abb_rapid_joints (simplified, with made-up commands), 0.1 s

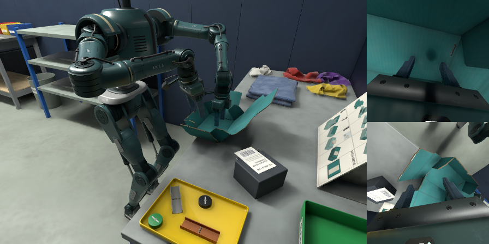R joints 76 52 -79 116 79 -78 12, 441 -161 963, 17 20 -96, -78 63 -1, 73. L joints 87 13 -118 80 92 -61 64, 475 46 815, 1 0 -100, 6 100 0, 63. Torso joints 418. Base. Camera 730 -848 1341, -39 77 -50, 89 45 0
T_ROB_R: MoveAbsJ [76.1,51.9,-79.3,115.7,78.8,-78.3,12.0], v10, fine, tool0;
T_ROB_R: g_MoveTo 73.0;
T_ROB_L: MoveAbsJ [86.9,12.7,-118.4,79.9,91.8,-60.8,63.9], v10, fine, tool0;
T_ROB_L: g_MoveTo 63.4;
Set_torso [417.9];
Set_base [0.0,0.0,0.0];

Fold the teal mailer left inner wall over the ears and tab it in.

T_ROB_R: MoveAbsJ [78.4,43.6,-82.0,108.2,79.2,-84.3,1.1], v400, fine, tool0;
T_ROB_R: g_MoveTo 101.0;
T_ROB_L: MoveAbsJ [85.6,11.9,-119.2,78.6,91.2,-60.4,63.5], v80, fine, tool0;
T_ROB_L: g_MoveTo 64.1;
Set_torso [417.0];
Set_base [0.0,-0.1,0.0];
